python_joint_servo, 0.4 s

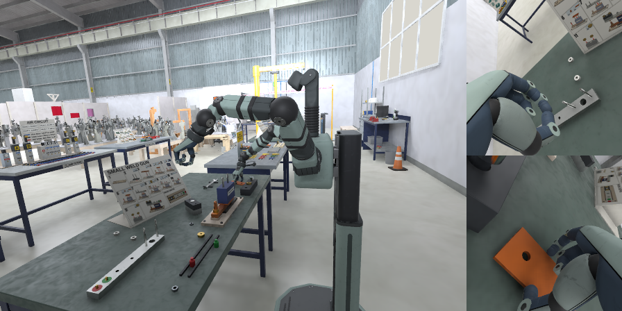R joints 115 41 4 70 -24 -47 -87, 538 -351 4, 0 1 -100, 36 93 1, 29, tips 14 11 91, 13 69 92, 5 37 56, -8 34 51. L joints 171 45 19 93 56 -22 -44, 504 412 312, 1 0 -100, -98 -20 -1, 0, tips 14 -34 90, 17 -43 91, 6 -37 57, -8 -35 51. Torso joints 719. Base. Camera 46 1199 518, 31 -93 -19, -95 -31 -6
right.servo_j([2.002, 0.707, 0.078, 1.216, -0.426, -0.818, -1.510])
right.gripper.move(0.029)
right.move_thumb(0.014, 0.011, 0.091)
right.move_index(0.013, 0.069, 0.092)
right.move_middle(0.005, 0.037, 0.056)
right.move_ring(-0.008, 0.034, 0.051)
left.servo_j([2.981, 0.781, 0.331, 1.618, 0.984, -0.390, -0.766])
left.gripper.move(0.000)
left.move_thumb(0.014, -0.034, 0.090)
left.move_index(0.017, -0.043, 0.091)
left.move_middle(0.006, -0.037, 0.057)
left.move_ring(-0.008, -0.035, 0.051)
torso.move(0.719)
base.move(0.000, 0.000, 0.000)

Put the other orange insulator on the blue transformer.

right.servo_j([2.148, 0.681, 0.030, 1.331, -0.387, -0.786, -1.462])
right.gripper.move(0.015)
right.move_thumb(0.014, 0.022, 0.088)
right.move_index(0.015, 0.057, 0.089)
right.move_middle(0.005, 0.037, 0.055)
right.move_ring(-0.008, 0.035, 0.049)
left.servo_j([2.983, 0.782, 0.330, 1.619, 0.984, -0.389, -0.767])
left.move_thumb(0.015, -0.035, 0.089)
left.move_index(0.017, -0.041, 0.090)
